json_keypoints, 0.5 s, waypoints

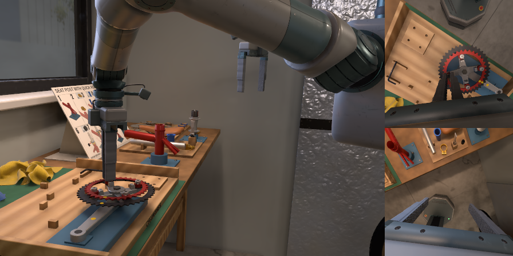R 510 -113 1087, 0 0 -100, 0 -100 0, 128. L 482 528 896, 0 0 -100, -95 31 0, 10. Camera -173 958 1158, 66 -73 -18, -73 -68 4
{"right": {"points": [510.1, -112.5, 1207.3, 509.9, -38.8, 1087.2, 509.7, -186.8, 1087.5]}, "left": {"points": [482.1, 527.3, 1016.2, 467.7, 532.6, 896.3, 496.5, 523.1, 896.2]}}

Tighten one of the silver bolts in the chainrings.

{"right": {"points": [509.9, -113.1, 1207.4, 509.8, -39.3, 1087.3, 509.5, -187.3, 1087.5]}, "left": {"points": [482.5, 526.8, 1016.1, 480.2, 537.0, 896.2, 485.1, 517.3, 896.1]}}
